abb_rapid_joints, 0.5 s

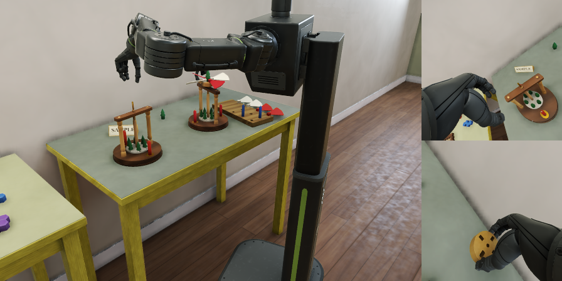R joints 54 66 -66 72 74 -40 9, 585 -482 988, 0 0 -100, 100 -3 0, 49, tips 13 2 105, 19 64 105, 4 63 105, -9 36 47, -18 35 43. L joints 106 70 -97 123 73 -68 48, 499 246 1196, 0 0 -100, -99 16 0, 40, tips 13 -13 104, 20 -65 105, 6 -66 106, -9 -34 55, -18 -33 50. Torso joints 856. Base. Camera -236 1184 1521, 38 -82 -44, -91 -42 0
T_ROB_R: MoveAbsJ [54.3,66.5,-66.2,72.3,73.9,-40.0,9.1], vmax, fine, tool0;
T_ROB_R: g_MoveTo 49.2;
T_ROB_R: Set_thumb [12.7,1.7,104.7];
T_ROB_R: Set_index [18.9,64.4,105.0];
T_ROB_R: Set_middle [3.7,62.7,105.0];
T_ROB_R: Set_ring [-8.7,35.8,46.9];
T_ROB_R: Set_little [-18.4,34.7,42.8];
T_ROB_L: MoveAbsJ [106.2,70.2,-96.7,122.6,72.6,-67.7,47.8], vmax, fine, tool0;
T_ROB_L: g_MoveTo 40.5;
T_ROB_L: Set_thumb [12.7,-12.7,104.4];
T_ROB_L: Set_index [20.4,-65.4,105.2];
T_ROB_L: Set_middle [5.5,-66.0,105.6];
T_ROB_L: Set_ring [-8.5,-34.3,55.0];
T_ROB_L: Set_little [-18.2,-33.2,50.1];
Set_torso [856.0];
Set_base [0.0,0.0,0.0];

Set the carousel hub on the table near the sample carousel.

T_ROB_R: MoveAbsJ [54.4,65.7,-66.2,71.4,74.2,-40.1,8.5], vmax, fine, tool0;
T_ROB_R: g_MoveTo 34.7;
T_ROB_R: Set_thumb [16.3,47.2,93.7];
T_ROB_R: Set_index [17.3,41.2,98.1];
T_ROB_R: Set_middle [4.9,40.9,96.1];
T_ROB_R: Set_ring [-9.0,35.2,47.5];
T_ROB_R: Set_little [-17.8,33.9,43.6];
T_ROB_L: MoveAbsJ [106.0,69.8,-96.8,121.8,72.6,-67.5,47.5], vmax, fine, tool0;
T_ROB_L: g_MoveTo 40.0;
T_ROB_L: Set_thumb [12.8,-11.9,104.3];
T_ROB_L: Set_index [20.3,-65.0,105.1];
T_ROB_L: Set_ring [-8.6,-34.2,54.4];
T_ROB_L: Set_little [-18.0,-33.2,50.1];
Set_base [-68.6,52.7,-14.3];
